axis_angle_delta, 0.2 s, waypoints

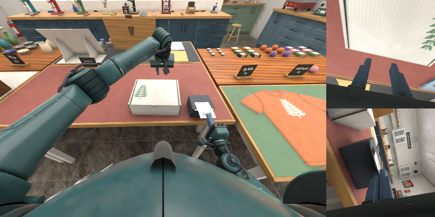R 421 -217 84, 100 5 0, 1 -2 100, 0. L 660 5 177, 43 0 -90, 1 100 1, 36. Base. Head 0 49. Camera 107 0 501, 66 0 -75, 0 -100 0

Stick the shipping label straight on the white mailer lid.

right position: 0.0 0.0 0.0; rotation: -0.79 -0.48 0.38 0.1; gripper: 0.0
left position: 0.0 0.0 0.0
